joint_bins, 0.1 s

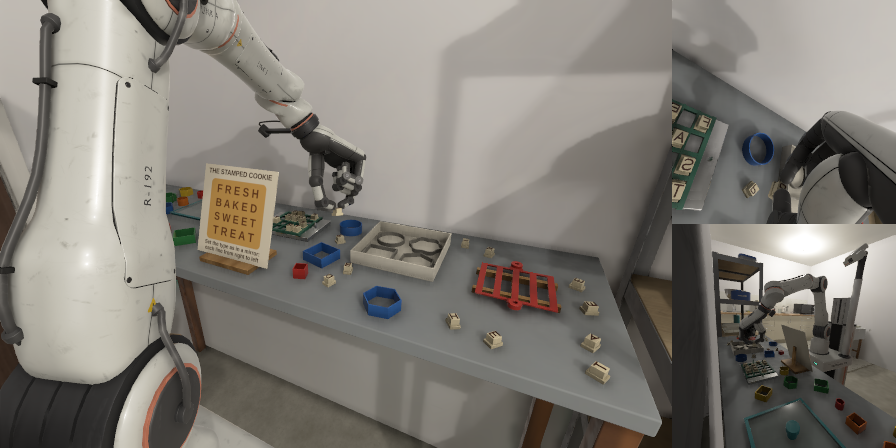R joints -20 16 94 -57 74 29, 630 84 904, -25 -24 -94, 91 -39 -14, 2, tips 24 49 155, 26 80 157, 9 64 89, -14 61 79, -31 60 72. Torso joints 355. Base. Camera -25 -268 1189, 81 44 -39, 47 -88 -2

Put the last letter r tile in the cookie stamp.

125 131 124 135 117 112 0 128 128 128 128 128 128 128 128 128 128 128 128 128 128 128 128 128 128 128
